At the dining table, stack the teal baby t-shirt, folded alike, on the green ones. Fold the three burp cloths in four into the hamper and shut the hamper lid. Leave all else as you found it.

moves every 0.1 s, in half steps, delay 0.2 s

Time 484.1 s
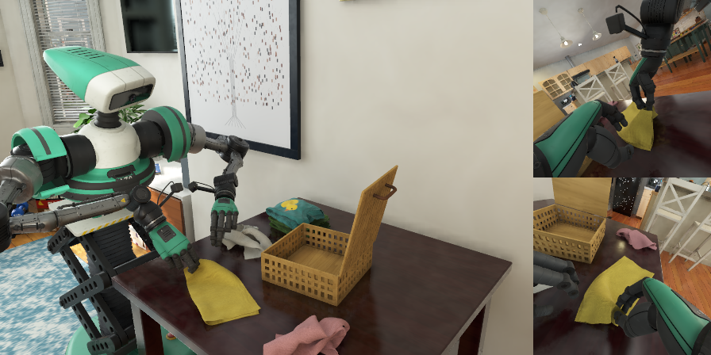C518 R446641495522594528563508423001t517542622i523559625m507558624r490542556l478542551e352589448 L462636517493586449489550586032t515477625i523429625m507430625r490460566l478461560e469604647

L487506496498498500500
hold
hold
R500502500
hold
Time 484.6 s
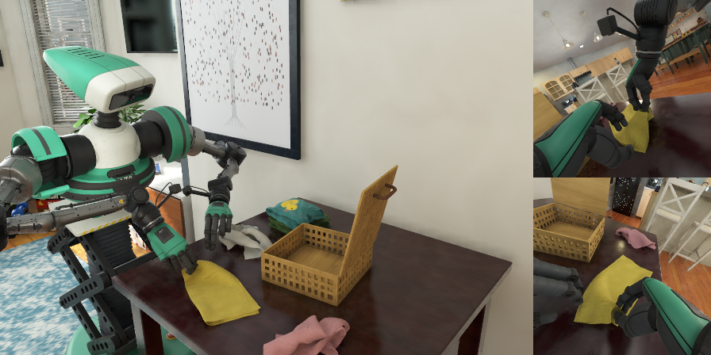C518 R446641495522594528563508423001t517542622i523559625m507558624r490542556l478542551e351589448 L459637515493585447488552585032t515477625i523429625m507430625r490460566l478461560e466610646

R500500500 L502500500t500504500i500496500m500496500
R500490498498502500500 L506494501502500502500t500509500i500491500m500491500
R501478496498504498500e505482497 L512486502503498505500
R503470496498506498500e507478497 L519480505505496505500
R503464494498506500500e509478497 L523476506505496507500
R505456493498508500500 L526472505504496509500
R508454491498508500500 L528472505506494509500
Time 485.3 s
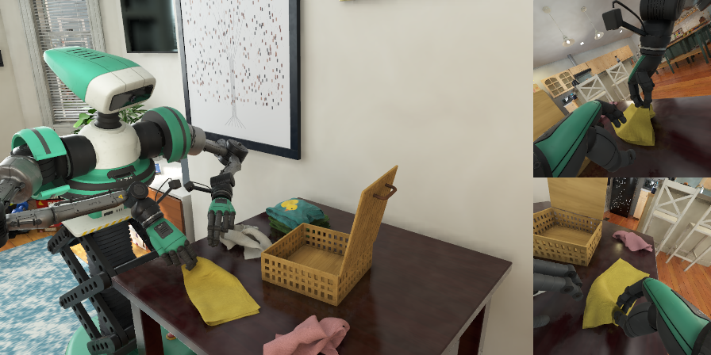C518 R446637494524594526561506421001t517542622i523559625m507558624r490542556l478542551e352587448 L462634516492586449486549586049t515485625i523421625m507421625r490460566l478461560e469607646

R510452490496508497500 L528470505506494509500
R508454489496510497500 L526474503506494509500
R508454489498512498500 L526474503504492513500
R510454488500514498500 L526476503503490515500
R515454486498516498500e520470502 L526478503503488519500
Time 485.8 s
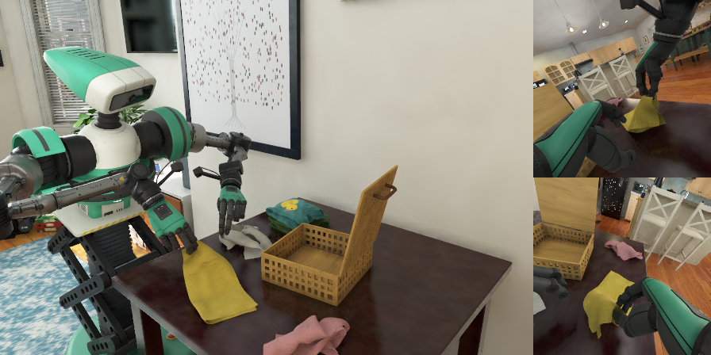C518 R448624491527594521555503416001t517542622i523559625m507558624r490542556l478542551e354582448 L469625517487587453477543587050t515485625i523421625m507421625r490460566l478461560e473599646

R515454484498518498500 L524478502502486521500
R515454482498518498500 L524478502503486519500
R515456482498518498500 L524480502505486519500
R515456482498518498500 L524480500502486521500
R518458481498518498500 L523482498502486521500
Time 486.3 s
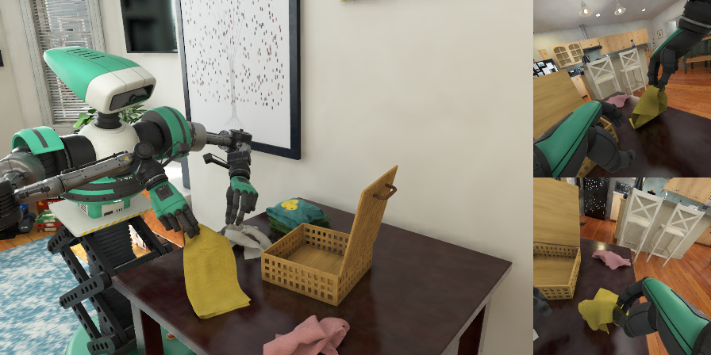C518 R452611487532593516542502409001t517542622i523559625m507558624r490542556l478542551e360576448 L475618518477586454460535585050t515485625i523421625m507421625r490460566l478461560e474596646

R517460483498518498500 L519484497503486519500
R515462484498518498500e521472508 L515484497503486519500
R515464486500516498500 L515486495501486518500
R514466488501516496500 L511486494497486518500
R514470488499516496500 L509490494495484517500
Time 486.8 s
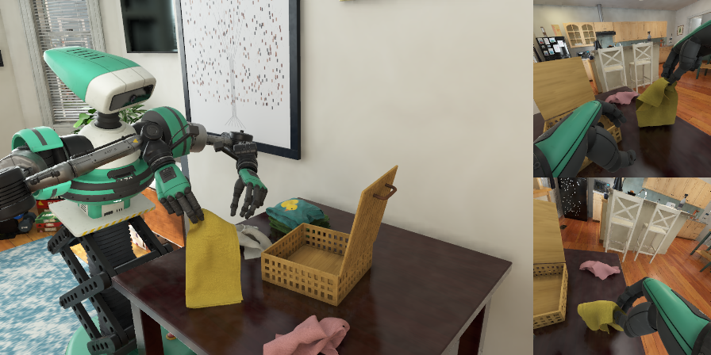C518 R457599481536593509525500403001t517542622i523559625m507558624r490542556l478542551e366570450 L481613518467581452443524579050t515485625i523421625m507421625r490460566l478461560e475597643

R514470488498516498500 L509490494493482515500
R514470488500516498500e518464513 L509490494491482515500
R514472490501516496500e512452514 L507490493491482515500
R514472492499516496500e508450514 L506490491493482515500
R512474492500516498500e511452516 L506492491493484515500e501510492
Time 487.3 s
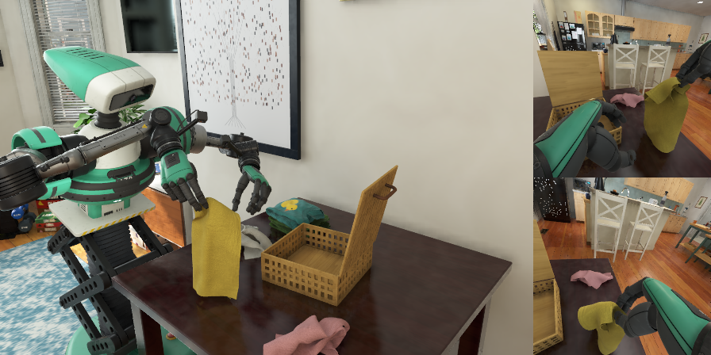C518 R461590478539592504510500401001t517542622i523559625m507558624r490542556l478542551e372565453 L484609515463573443429517568050t515485625i523421625m507421625r490460566l478461560e475600642

R512476490500516498500e511456518 L506492491491484517500
R512476492500516498500i499493498e509458518 L504492491491482515500
R511482494500514498500e509466518 L499496492494484513500
R511482496499512496500e509468518 L499496492496486511500
R507490495500510498500m499494498e510480514 L501500494496488511500
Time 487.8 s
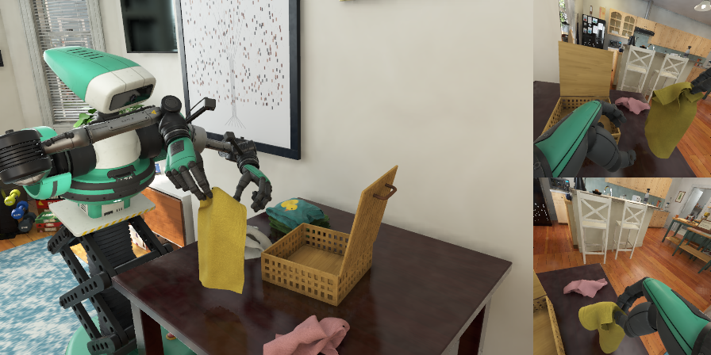C518 R465583475541591498495500400001t517542622i523559625m507558624r490542556l478542551e375553458 L485606512463563431417510554050t515485625i523421625m507421625r490460566l478461560e474604641

R505492497500508498500e504482511 L501500494497492508500
R502496498
hold
hold
hold
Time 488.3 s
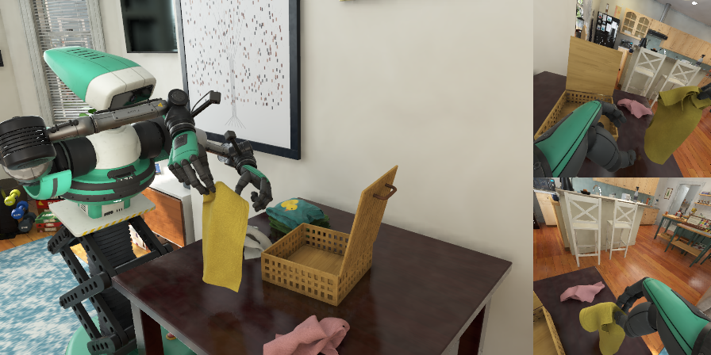C518 R467579474542590494487500401001t517542622i523559625m506557624r490542556l478542551e376548461 L486605510465558426411505546050t515485625i523421625m507421625r490460566l478461560e474608638

hold
hold
hold
hold
hold
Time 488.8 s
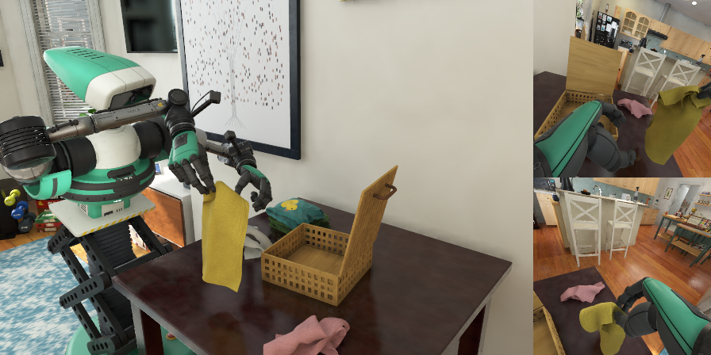C518 R467579474542590494487500401001t516542622i523558625m506557624r490542556l478542551e376548461 L486605510465558426411505546050t515485625i523421625m507421625r490460566l478461560e474608638

hold
hold
hold
hold
hold
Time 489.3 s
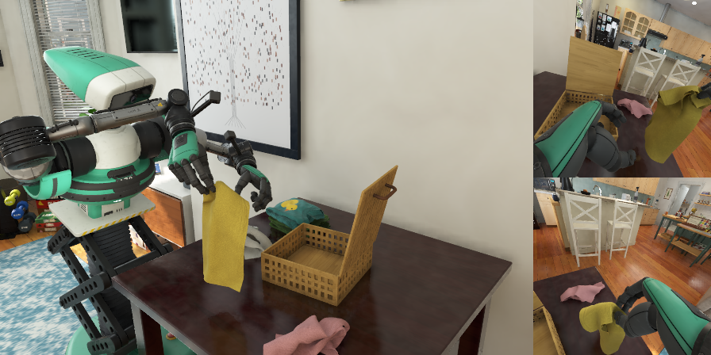C518 R467579474542590494487500401001t516542622i523558625m506557624r490542556l478542551e376548461 L486605510465558426412505546050t515485625i523421625m507421625r490460566l478461560e474608638

hold
hold
hold
hold
hold
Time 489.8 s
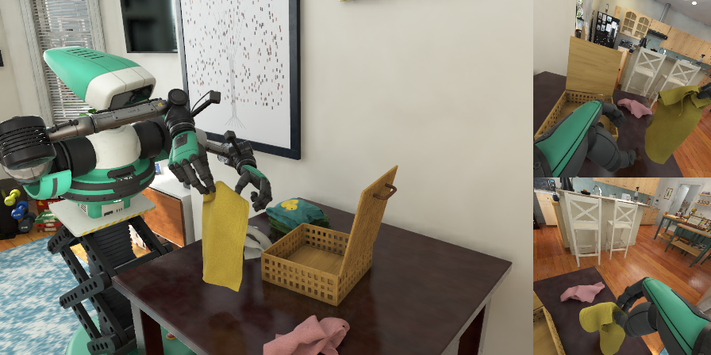C518 R467579474542590494487500401001t516542622i523558625m506557624r490542556l478542551e376548461 L486605510465558426412505546050t515485625i523421625m507421625r490460566l478461560e474608638

hold
R498500502501500504500
R498500502500498510500e500480510
R498498502499498514500
R496496501501498516500e505474517
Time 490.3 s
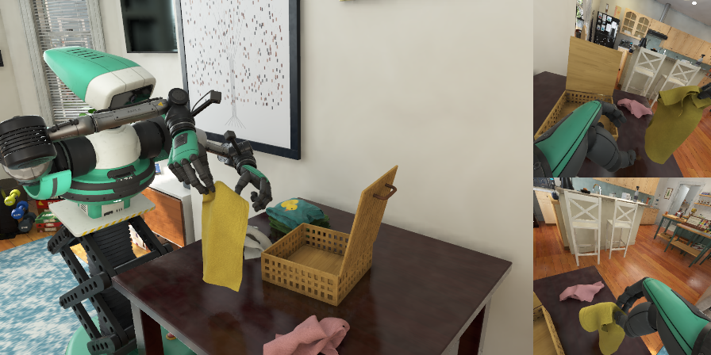C518 R467579474540591495487500401001t516542622i523558625m506557624r490542556l478542551e376548461 L486605510465558426412505546050t515485625i523421625m507421625r490460566l478461560e474608638

R496496501503498519500e506470521
R495494503502498521500e507464528
R493494503502498521500e509464530
R495494503502498521500e509466530
R496494501502498523500e512468533
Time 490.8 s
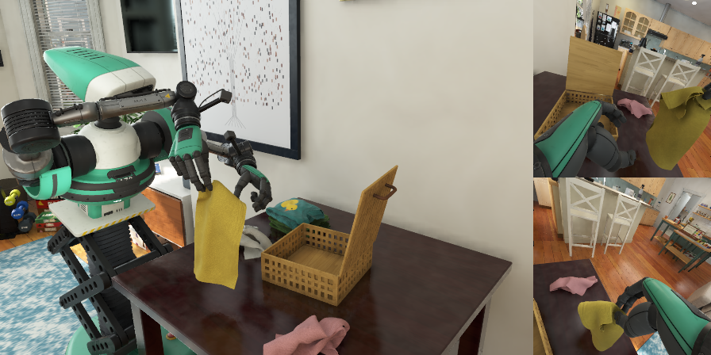C518 R465578475524597497490499401001t516542622i523558625m506557624r490542556l478542551e378540466 L485605510465558426412505546050t515485625i523421625m507421625r490460566l478461560e474608638

R494494501502498523500e513474531
R495496503500498520500
R497494504500498520500
R496496501502498523500
R494498501502498523500e517488528
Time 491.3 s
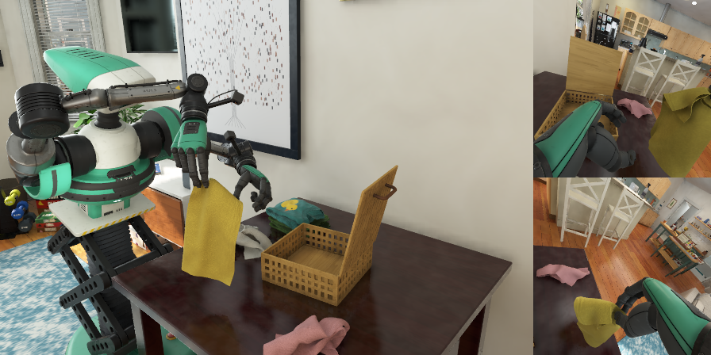C518 R463576475504600498492499400001t516542622i523558625m506557624r490542556l478542551e382534473 L486605510465558426412505546050t515485625i523421625m507421625r490460566l478461560e474608638

R493498503502498521500e514480533
R495494503500498520500
R495496503500498520500
R496498501502498521500e519496528
R496498501502498521500
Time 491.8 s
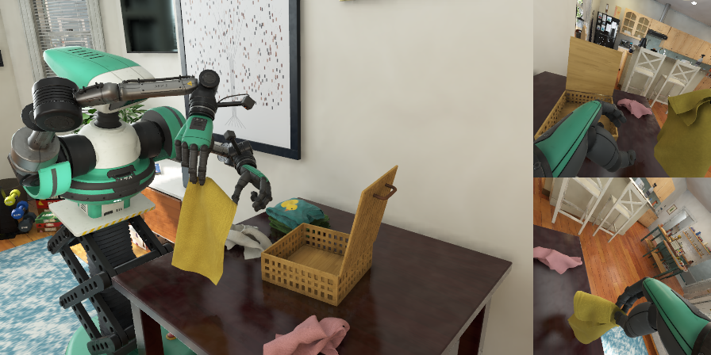C518 R461574476483599500494499400001t516542622i523558625m506557624r490542556l478542551e387532480 L485604510465558426412505546050t515485625i523421625m507421625r490460566l478461560e474608638

R496496501501498518500
R498498502501498514500e512496523
R498500502500498510500
hold
Re499494508
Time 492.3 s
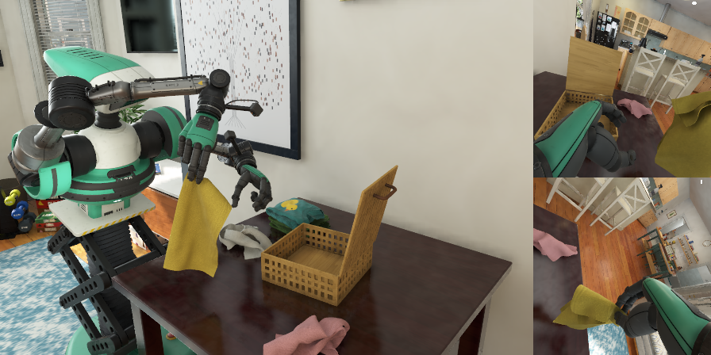C518 R460573476467594501496500400001t516542622i523558625m506557624r490542556l478542551e392532486 L486604510465558426412505546050t515485625i523421625m507421625r490460566l478461560e474608638

hold
hold
hold
hold
hold
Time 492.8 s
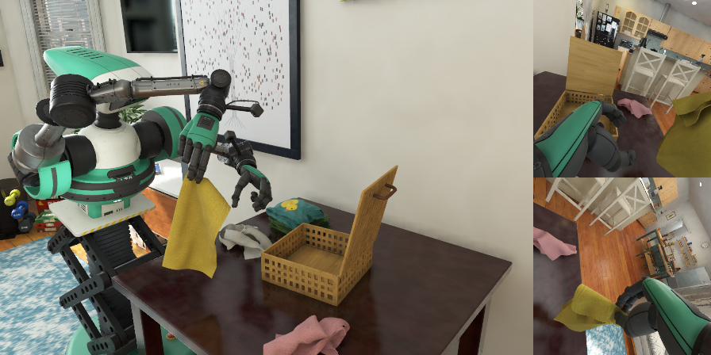C518 R460573476466594501496499400001t516542622i523558625m506557624r490542556l478542551e392531488 L486605510465558426412505546050t515485625i523421625m507421625r490460566l478461560e474608638

hold
hold
hold
hold
hold
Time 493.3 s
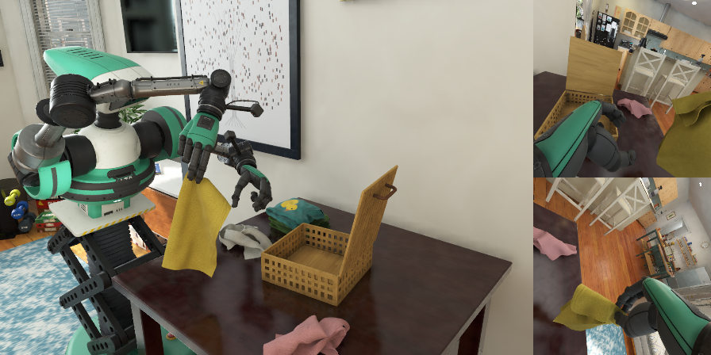C518 R460573476466594501496499400001t516542622i523558625m506557624r490542556l478542551e392531488 L486605510465558426412505546050t515485625i523421625m507421625r490460566l478461560e474608638

hold
hold
hold
hold
hold
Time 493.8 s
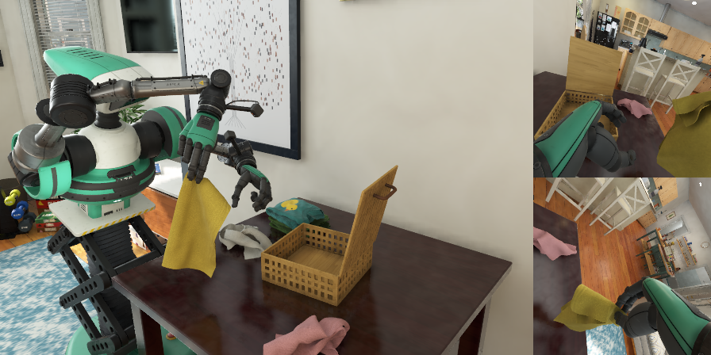C518 R460573476466594501496499400001t516542622i523558625m506557624r490542556l478542551e392531488 L486605510465558426412505546050t515485625i523421625m507421625r490460566l478461560e474608638

hold
hold
hold
hold
hold
hold
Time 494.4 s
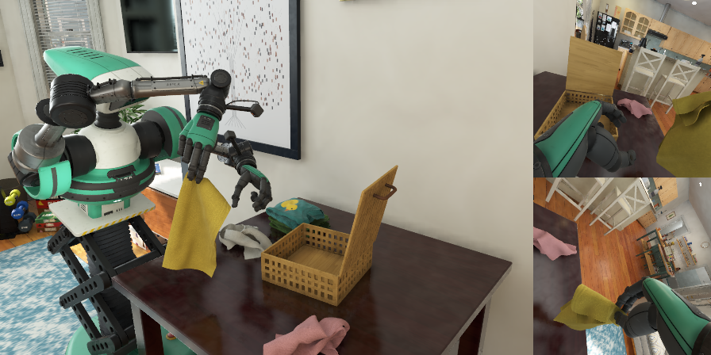C518 R460573476466594501496499400001t516542622i523558625m506557624r490542556l478542551e392531488 L486605510465558426412505546050t515485625i523421625m507421625r490460566l478461560e474608638

L495500495496496499500t500503500i500498500m500497500
L492500488492494499500t500505500i500495500m500494500
L489498484490490498500
L487496481489488496500
L483494479485486495500
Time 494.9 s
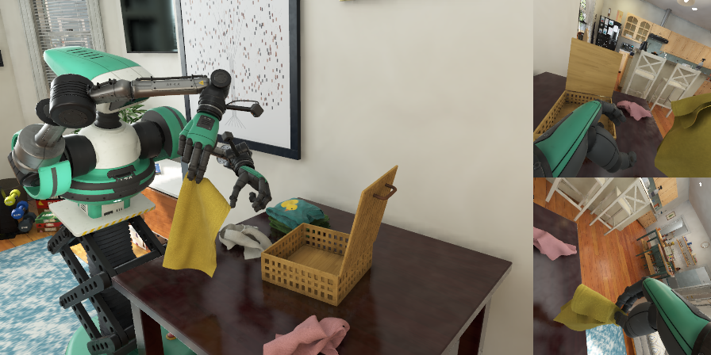C518 R460573476466594501496499400001t516542622i523558625m506557624r490542556l478542551e392531488 L485604509468555423410508543057t515489625i523417625m507417625r490460566l478461560e473610637

L482494476483484495500
L480494476483482495500
L480492478483482495500
L480492478483484495500
L477492480485484495500e467544456
